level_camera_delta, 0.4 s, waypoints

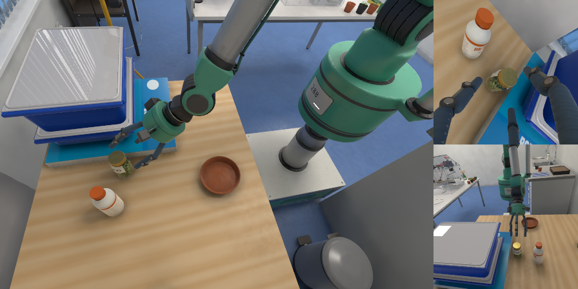R -215 552 317, -69 71 -15, -69 -71 -14, 92. Camera 690, 8 84 54, 100 -10 0

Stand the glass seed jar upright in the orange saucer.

R437562490501501501500
